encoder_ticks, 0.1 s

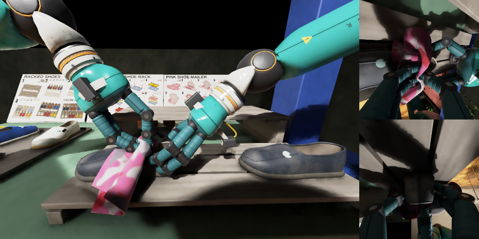R joints 113 60 -102 117 -69 18 59, 423 36 68, -3 74 -67, -100 -3 1, 47, tips 0 -32 145, 12 34 147, -12 31 146. L joints 77 68 -48 127 -90 66 -15, 413 69 98, 3 -54 -84, 3 -84 54, 0, tips 0 7 146, 12 -4 147, -12 -2 147. Torso joints 389. Base. Head 0 15. Camera 189 0 202, 97 0 -26, 0 -100 0
3328,2732,891,3383,1259,2248,2716,47,0,-32,145,12,34,147,-12,31,146,2924,2816,1507,3495,1020,2798,1877,0,0,7,146,12,-4,147,-12,-2,147,389,0,0,2048,2048,2219

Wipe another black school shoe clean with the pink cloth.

3328,2733,891,3382,1260,2249,2715,33,0,-7,137,12,13,142,-12,12,141,2913,2790,1508,3487,1005,2772,1881,0,0,-20,131,12,15,136,-12,19,136,389,0,0,2048,2048,2219
